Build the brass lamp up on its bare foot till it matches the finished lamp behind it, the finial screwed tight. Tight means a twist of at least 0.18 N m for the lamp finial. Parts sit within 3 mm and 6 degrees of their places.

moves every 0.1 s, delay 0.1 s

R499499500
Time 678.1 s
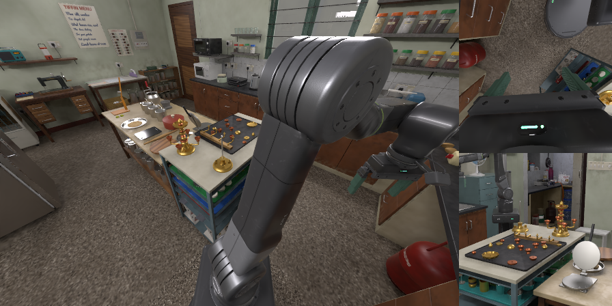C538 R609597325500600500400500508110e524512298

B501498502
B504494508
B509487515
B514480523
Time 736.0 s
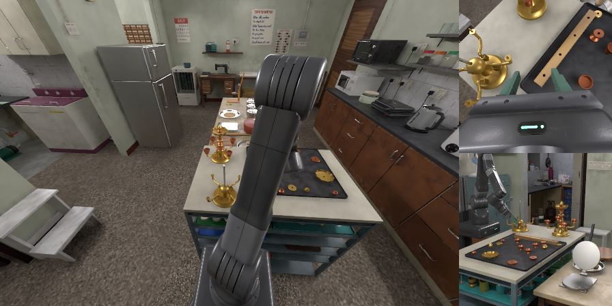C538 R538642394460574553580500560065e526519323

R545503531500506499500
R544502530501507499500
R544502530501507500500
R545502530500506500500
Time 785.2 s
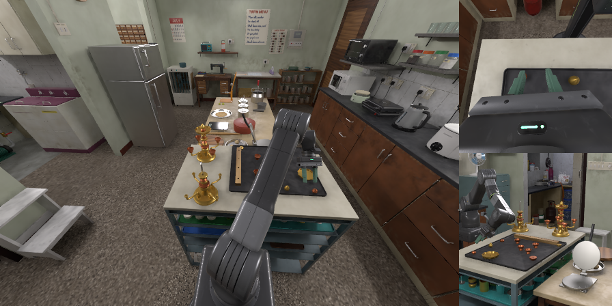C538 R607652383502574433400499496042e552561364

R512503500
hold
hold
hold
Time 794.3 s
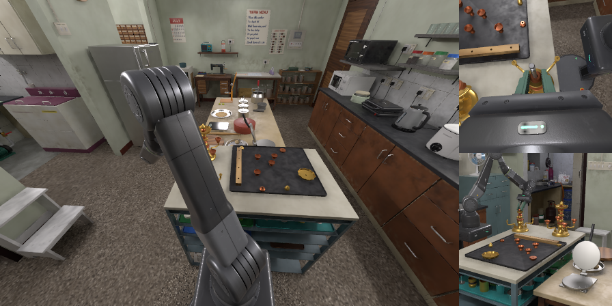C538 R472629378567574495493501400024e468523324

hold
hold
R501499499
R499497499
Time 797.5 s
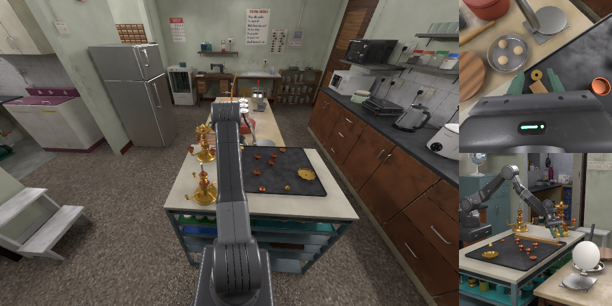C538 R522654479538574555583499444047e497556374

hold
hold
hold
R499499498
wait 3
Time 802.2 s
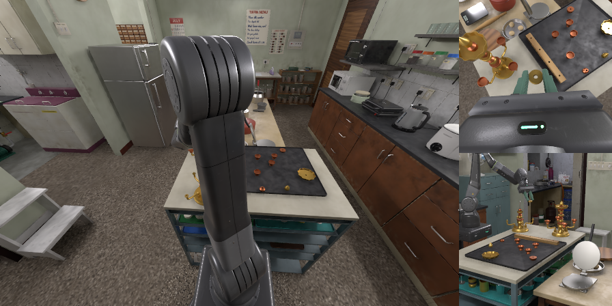C538 R484605407537574556583500445028e493512307

R476492454
R475497453
R476503454
R478507457
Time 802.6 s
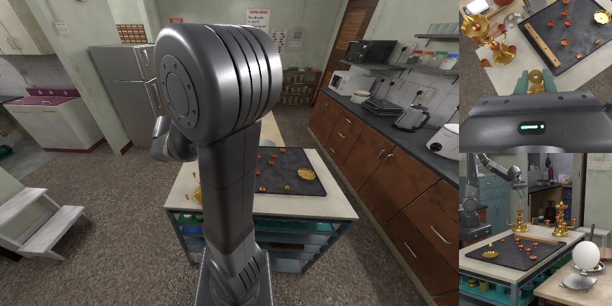C538 R473602387537574556583500445028e497510294

R482507466
R487506477
R494505489
R498502497
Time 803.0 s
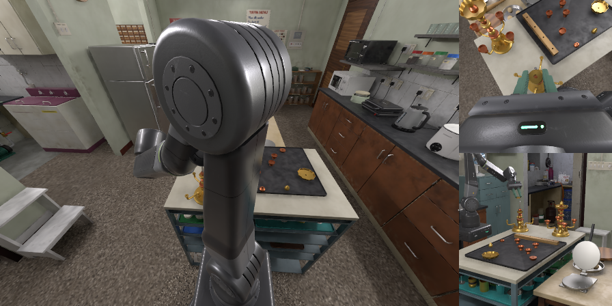C538 R466605374537574556583500445028e499510290

hold
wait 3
R501500501
hold
hold
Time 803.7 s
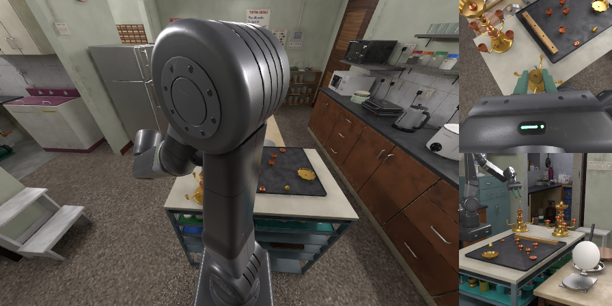C538 R466605374537574555583500444028e499510290

hold
R505501506
R509502512
R509503513
R508503511
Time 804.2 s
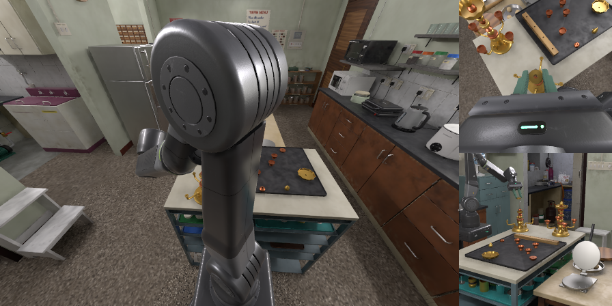C538 R468606377537574555583500444028e498510291

R506504507
R504505503
R502507501
R501510500
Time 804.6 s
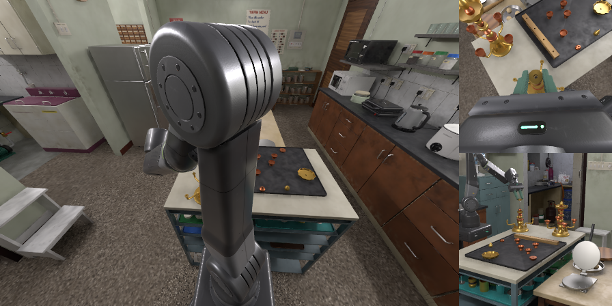C538 R470608380537574556583500444028e497510293

R501516500
R500520500
R500524500
R500527500
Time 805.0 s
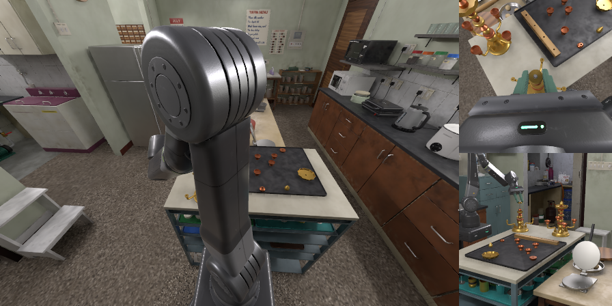C538 R470614380537574556583500444028e493511296

R501522499
R501515499
R501507499
hold
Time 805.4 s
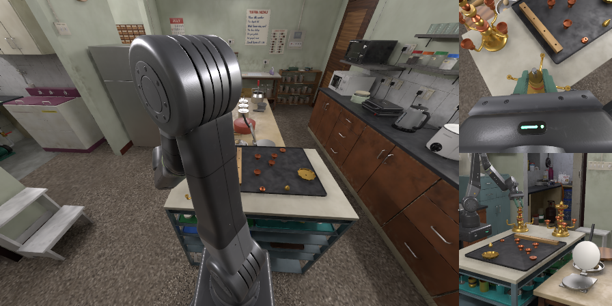C538 R470624380537574556583500444028e487512302

hold
R501502500499501500515
R501502500499501500514
hold
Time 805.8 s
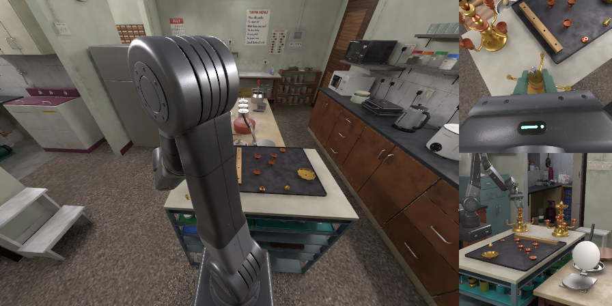C538 R470624380538574556583500444028e487512302

hold
hold
hold
R500497498
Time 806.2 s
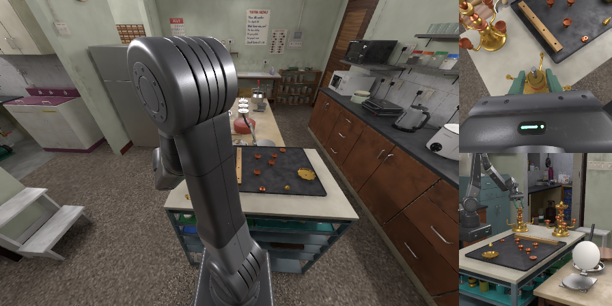C538 R470625380538574555583500444042e487513302

R494486490
R491475485501500500505
R500471498501501500500
R513476518500502500510
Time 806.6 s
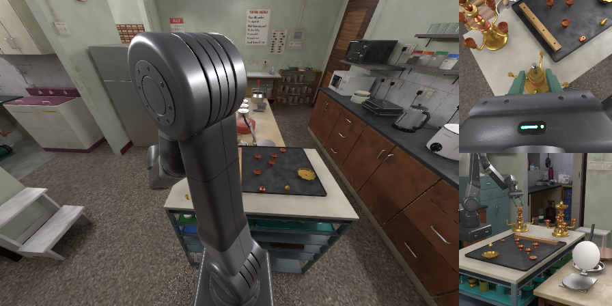C538 R468619376538574556583500444042e490511298

R524487534499503500500
R530496542500504500514
R534502543500504500500
R537506541500503500500
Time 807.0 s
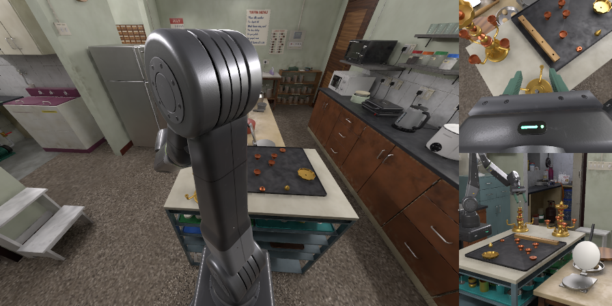C538 R477612389540575553580500440056e493511300

R540509537501503500500
R542511535501503500500
R543513532501503499500
R544515530501503499500
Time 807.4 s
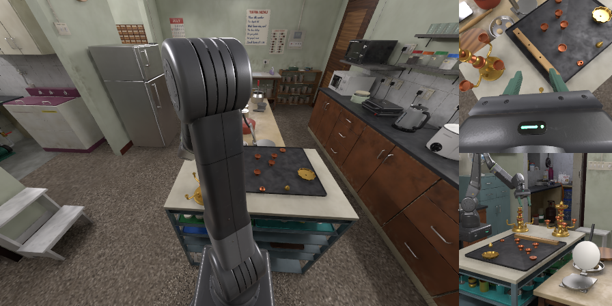C538 R493616405542575551577500436056e492513310

R544516529501503500500
R544516528500503500500
R544517528500503500500
R545517528501503500500
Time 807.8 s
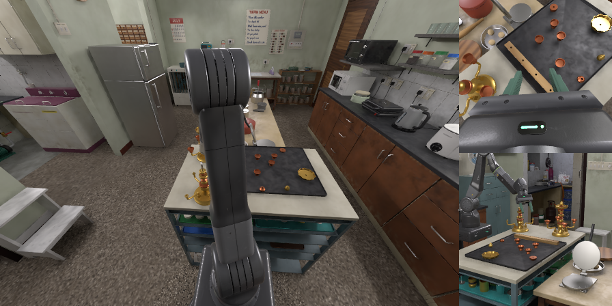C538 R512623418545575549574500433056e495517324

R545517528501503500500
R544516527500503500500
R544516527500503500500
R544516527501503499500
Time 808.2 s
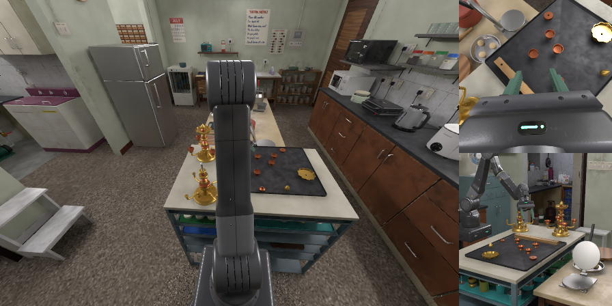C538 R532630430547575547571500429056e501523338

R544517528501503499500
R544517528500503500500
R544516527500503500500
R544516527501503500500
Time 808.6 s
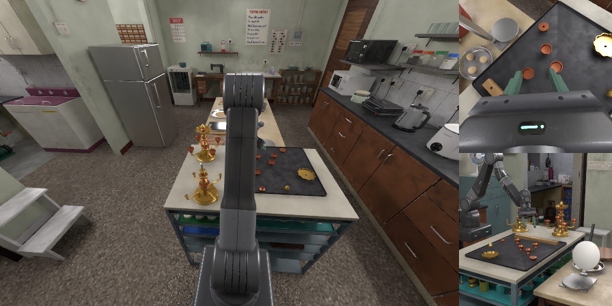C538 R551637443549575545567500426056e510532351

R544516527501503500500
R544517528500503500500
R544517528500503500500
R543516528501504499500
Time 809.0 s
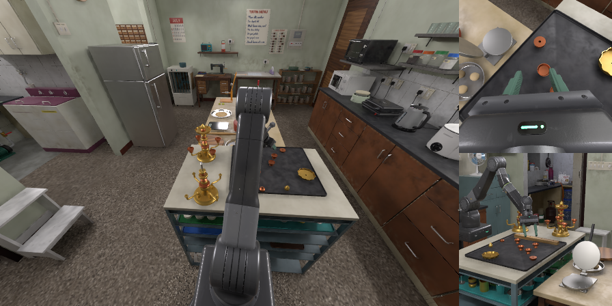C538 R570645455551575542564500423056e519543363

R543516527501504499500
R541515525500503500500
R532512520500502500500
R522508514
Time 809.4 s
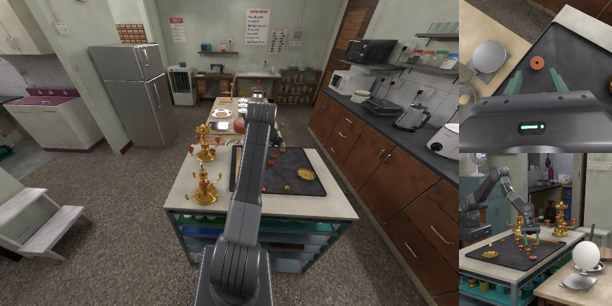C538 R589652466553575540560500420056e528558373

R510504507
hold
hold
hold
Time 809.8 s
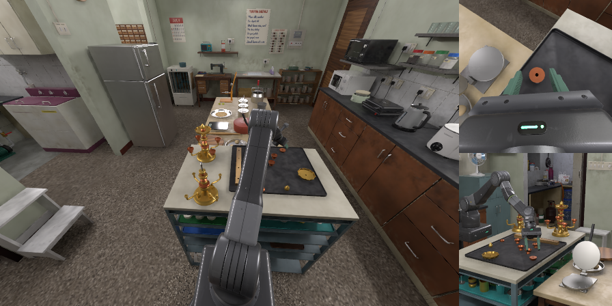C538 R595654470554575539559500419056e531564376

hold
hold
hold
R499498498
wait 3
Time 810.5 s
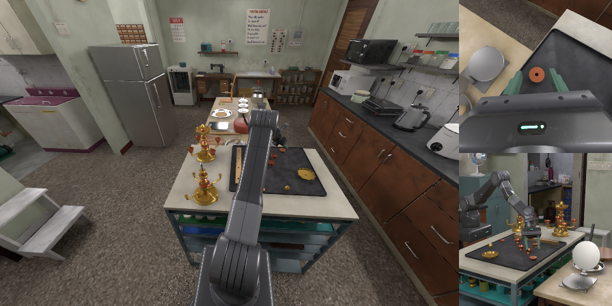C538 R595654470554574539559500419056e531563376

R503515502
R506529503
R507530504
R505519503
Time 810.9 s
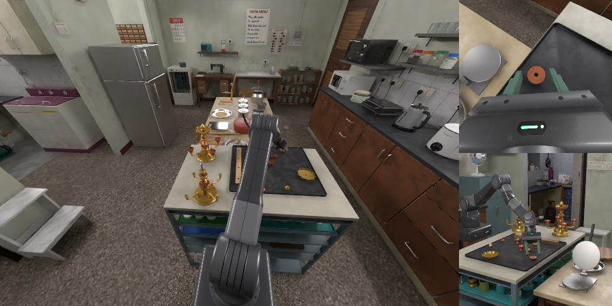C538 R597662471554575539559500419056e532568378

R502509501
hold
R499499499
R499499499500501500460
R499499499500501500460
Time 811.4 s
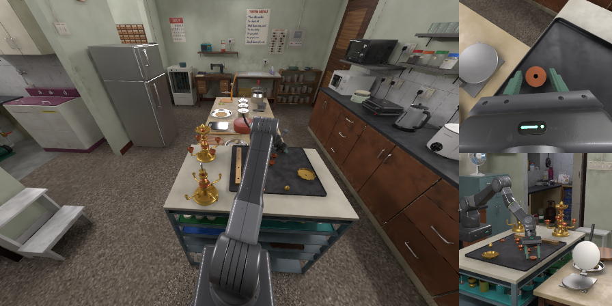C538 R598666472554574539559500419056e533573380

R499499499501500500460
R499499499501500500460
R499499499500500500490
R499499499500500499490
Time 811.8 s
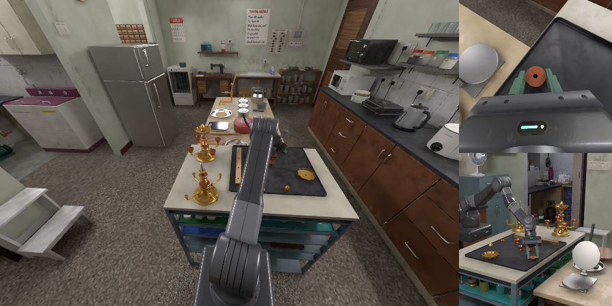C538 R598666472554574539558501419041e533573380

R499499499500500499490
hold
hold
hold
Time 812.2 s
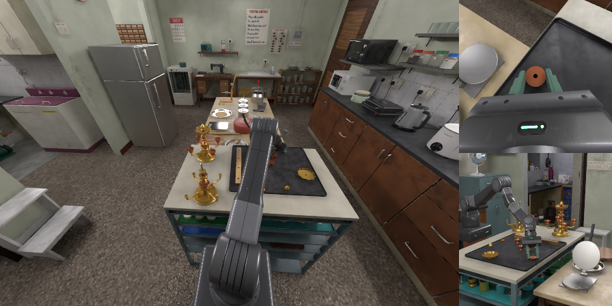C538 R598666472555574539558500419041e533573380

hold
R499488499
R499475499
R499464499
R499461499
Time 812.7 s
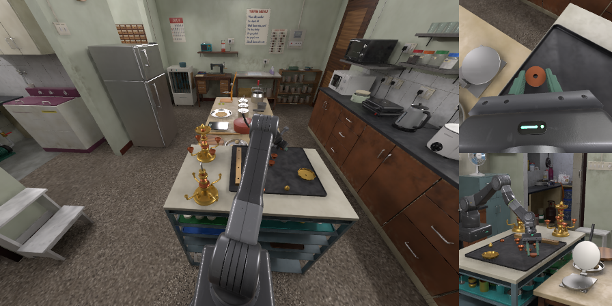C538 R598660472555574539558500419041e533570378

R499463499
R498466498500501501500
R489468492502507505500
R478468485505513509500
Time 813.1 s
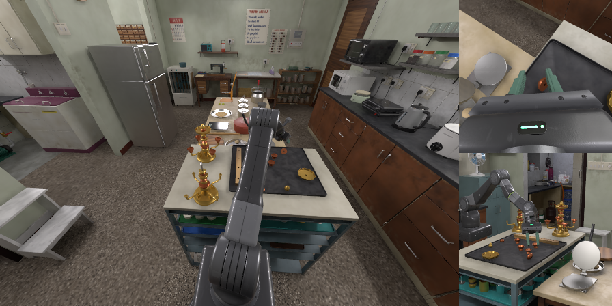C538 R597644471554575539557501418036e531562374

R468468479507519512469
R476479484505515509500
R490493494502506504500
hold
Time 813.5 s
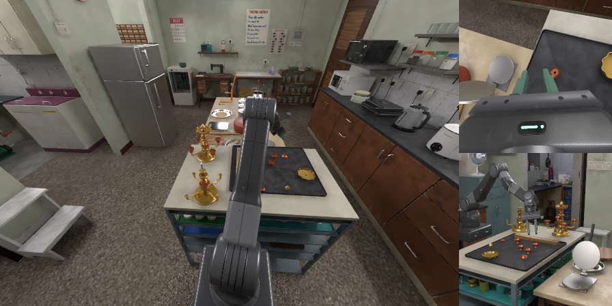C538 R587634465551579534537515409029e525551368

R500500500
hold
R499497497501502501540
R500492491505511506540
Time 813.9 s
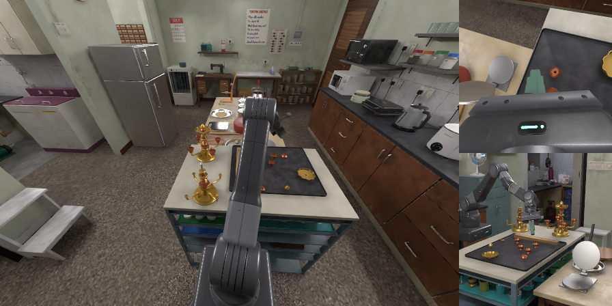C538 R587634465551579534537515408000e524551368

R500487484508520512540
R501488482509524514540
R501494483510525515540
R501499485509525515524
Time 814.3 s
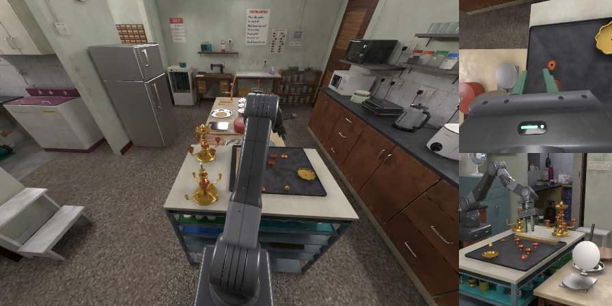C538 R587630459546584529505530405042e525547365

R501501487508524515500
R500504489508524515500
R500505489508524515500
R499506490507524515500
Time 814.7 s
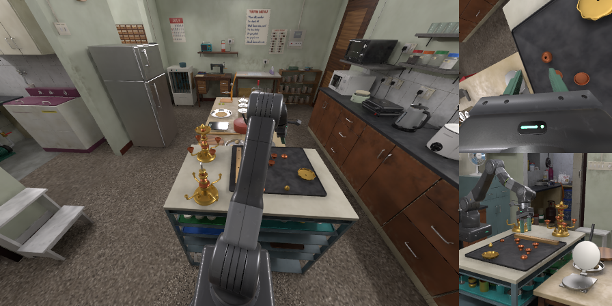C538 R588631454536590525463539416056e527546363

R499506491506524515500
R498508492506525515500
R498509492506526515500
R498509493505526516500
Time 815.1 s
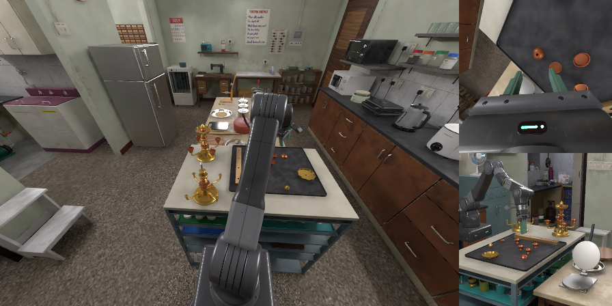C538 R588635451525594523427534441056e530546362

R497509494505527516500
R497510495505528517500
R496510495504529518500
R496510496503529518500
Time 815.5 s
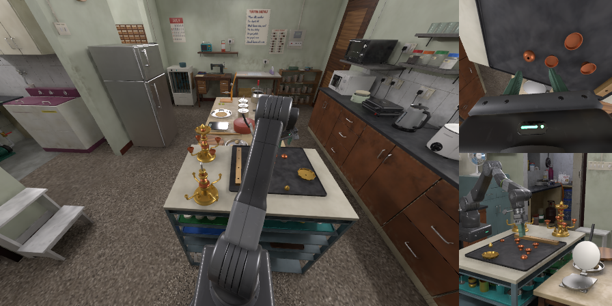C538 R587640449510597523403515479056e534548363

R496510497502529518500
R496509498502529519500
R496509499501529519500
R497508500500529519500
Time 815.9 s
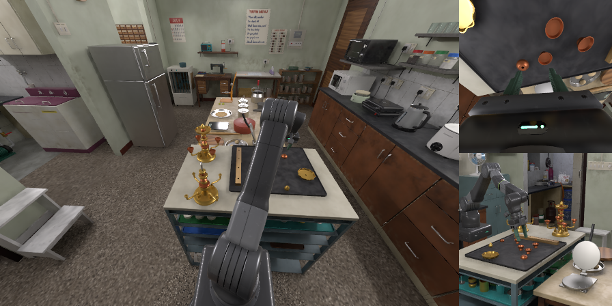C538 R585644448494596526404487523056e539550363

R496508501500528519500
R497506502499526518500
R497505502498525518500
R498505502498524518500
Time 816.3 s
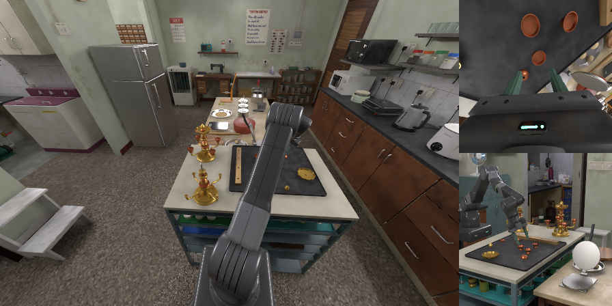C538 R584648449478593530428464559056e544554364

R499504502498523518500
R499504503498521517500
R499504503497520517500
R499502503497520517500
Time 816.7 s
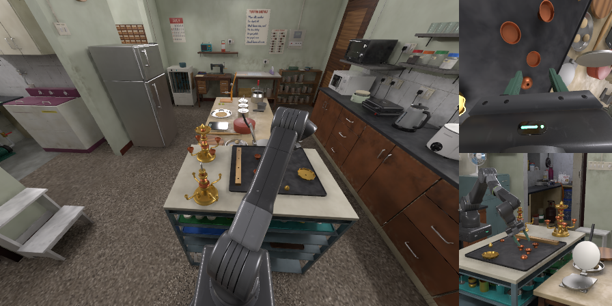C538 R584650451466586537464452580056e549558364

R500502504496520517500
R501501504496519517500
R502501504496518518500
R503501504496519519500
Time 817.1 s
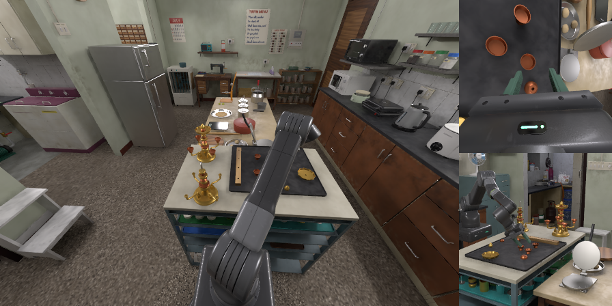C538 R584651453456579543502453588056e554562364

R504501504495519520500
R504500504495519520500
R506500504494519522500
R508500504494519524500
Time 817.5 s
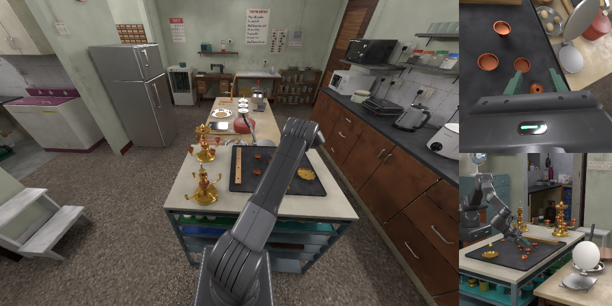C538 R587652455447567552540466585056e559567364

R512502504493519524500
R515503503494518523500
R516505502495515520500
R510503501497508512500
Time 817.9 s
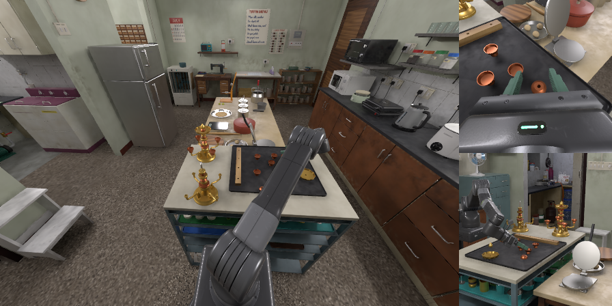C538 R592654457441553561570494572056e567575363

hold
hold
hold
R499499499
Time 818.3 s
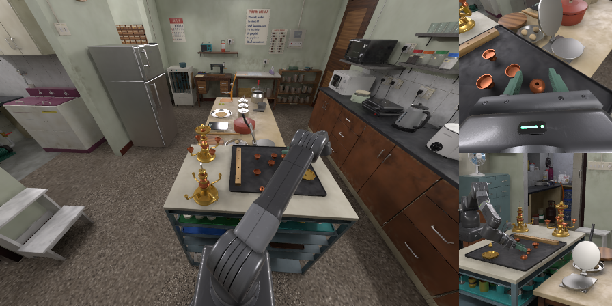C538 R594654457441550563573500569056e569579363

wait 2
R499513499
R500526498501501500500
R500527499
R500519499500500500500
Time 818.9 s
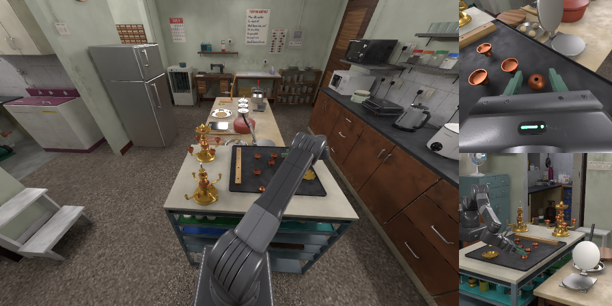C538 R595662457441550564573500568056e570582363

R499509499
R499502499
hold
R499499499500500500460
R499499499500500500460
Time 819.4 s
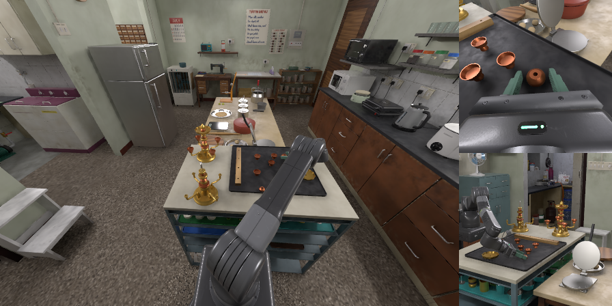C538 R595666457441550563573500568056e571586364

R499499499500500500460
hold
R499499499500500499460
R499499499500500499490
R498499499500500500490
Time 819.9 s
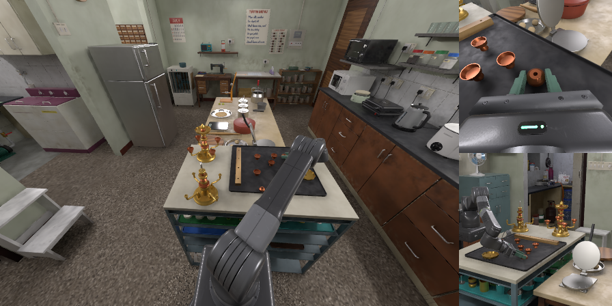C538 R595666457441550563573500568039e571586364

R498499499500500500490
hold
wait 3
R499483499
R499468499499500499500
